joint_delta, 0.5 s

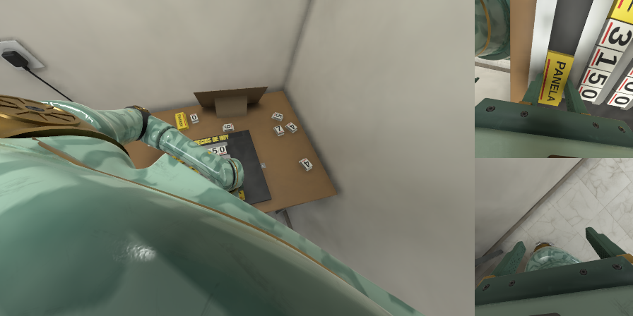R joints -27 5 -10 70 134 58 94, 55 -313 562, -3 -39 -92, -96 -23 13, 110. L joints 39 40 -91 130 69 -108 80, 208 131 833, 0 -1 -100, 70 71 -1, 39. Torso joints 398. Base. Head 32 63. Camera 99 33 1415, 39 24 -89, 53 -85 0

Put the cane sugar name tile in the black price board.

R500500500500500500500500 L477550487542459516496524 B500500500
